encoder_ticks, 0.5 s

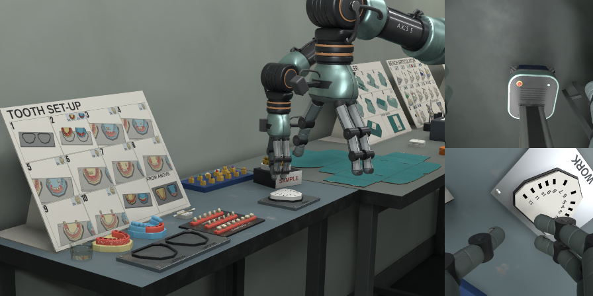R joints -35 39 104 34 -66 -59, 234 -408 888, 1 1 -100, 37 93 1, 28, tips 0 -22 145, 12 23 146, -12 23 146. L joints 32 -12 73 -11 -105 94, 572 144 1061, 0 0 -100, 0 -100 0, 126, tips 0 75 145, 12 -74 147, -12 -74 147. Torso joints 945. Base. Camera 1363 995 1293, -56 -81 -19, -83 56 2
1654,2487,3230,2437,1297,1376,28,0,-22,145,12,23,146,-12,23,146,2407,1910,2880,1926,854,3113,126,0,75,145,12,-74,147,-12,-74,147,945,0,0,2048

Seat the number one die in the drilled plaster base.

1651,2584,3156,2547,1368,1960,18,0,-18,144,12,18,146,-12,18,146,2406,1910,2881,1926,853,3113,126,0,75,145,12,-74,147,-12,-74,147,945,0,0,2048
